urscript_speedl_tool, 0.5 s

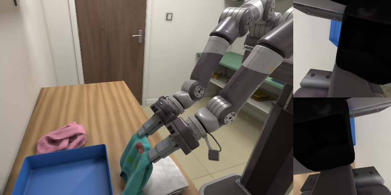R 6 364 454, -73 57 -37, -54 -82 -21, 6. L 40 363 360, -79 57 -22, 53 82 21, 4. Base. Camera 1326, 2 45 89, 100 -5 0

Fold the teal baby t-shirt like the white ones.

speedl(in_tool([0.002, -0.065, -0.022, 0.00, 0.00, 0.00]), a=5) # right
rq_move(236) # right
speedl(in_tool([0.001, 0.067, -0.024, 0.00, 0.00, 0.00]), a=5) # left
rq_move(251) # left
set_base([0.000, 0.000, 0.000])
